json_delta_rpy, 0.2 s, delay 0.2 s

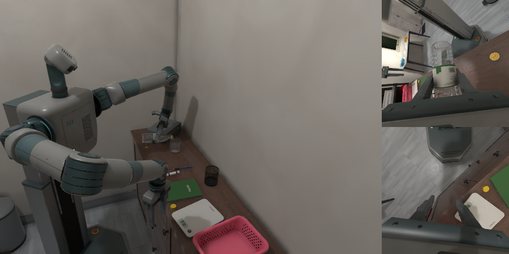R 547 -100 134, -1 0 -100, 23 97 0, 70. L 255 527 115, -3 -80 -61, -44 56 -71, 61. Camera 867 -807 972, -23 86 -45, 96 28 5

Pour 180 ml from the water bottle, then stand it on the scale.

{"left": {"position": {"x": 1.0, "y": 0.2, "z": -14.1}, "rotation": {"roll": 3.6, "pitch": -5.4, "yaw": -0.2}, "grip": 0.46}}
